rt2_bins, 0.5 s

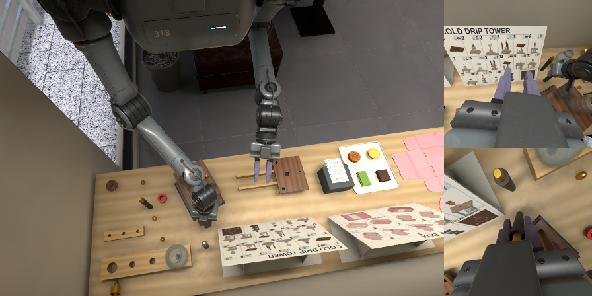R 435 -45 129, 25 -7 -97, -26 -97 0, 25. L 358 167 357, 79 -18 -59, -26 -96 -5, 26. Base. Camera 604 -8 1164, -42 7 -90, 15 99 0

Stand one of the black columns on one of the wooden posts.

0 107 124 214 127 121 166 214 128 128 128 128 128 128 183 128 128 128
